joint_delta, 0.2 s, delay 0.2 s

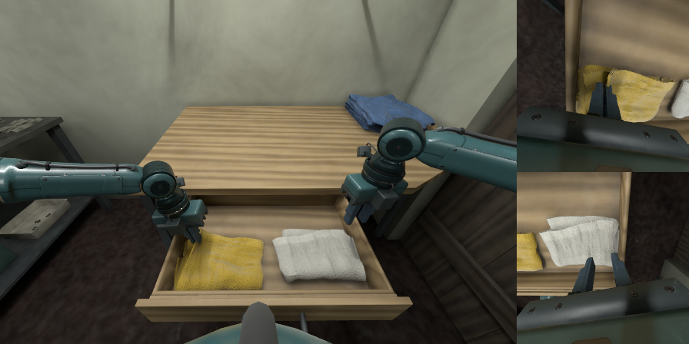R joints 87 58 -86 115 91 -90 46, 412 -231 813, 0 5 -100, 19 -98 -5, 29. L joints 96 47 -115 111 92 -61 58, 417 169 720, -1 -17 -99, -4 -98 17, 3. Torso joints 240. Base. Head 0 38. Camera 116 0 1180, 79 0 -62, 0 -100 0

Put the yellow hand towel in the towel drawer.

R499500500500499501500500 L500507490500501512516497
